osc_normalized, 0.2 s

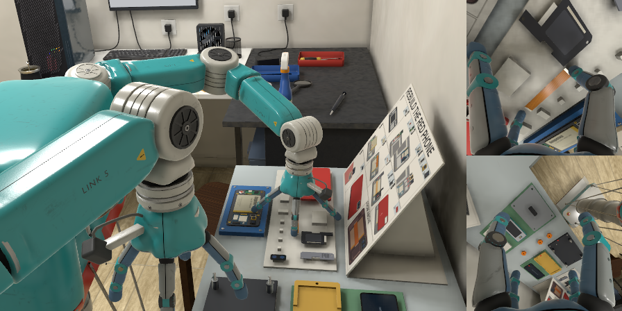R 315 -329 285, 0 0 -100, 0 100 0, 126, tips 0 -73 123, 72 0 123, 0 72 123, -72 0 123. L 498 218 17, -5 1 -100, -14 -99 0, 98, tips 0 56 123, 96 0 109, 0 -56 123, -96 0 108. Base. Camera 410 -782 687, -4 89 -45, 100 2 -5

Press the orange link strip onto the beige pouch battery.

[0.000, 0.000, 0.000, 0.000, 0.000, 0.000, -1.00, 0.000, 0.000, 0.000, 0.000, 0.000, 0.000, 0.000, 0.000, 0.000, 0.000, 0.000, 0.000, 0.000, 0.000, 0.000, 0.000, 0.000, 0.000, -0.29, 0.000, -0.025, 0.000, 0.000, 0.000, 0.000, 0.000, 0.032, 0.003, 0.007, 0.000, 0.007, 0.000, 0.000, 0.000]
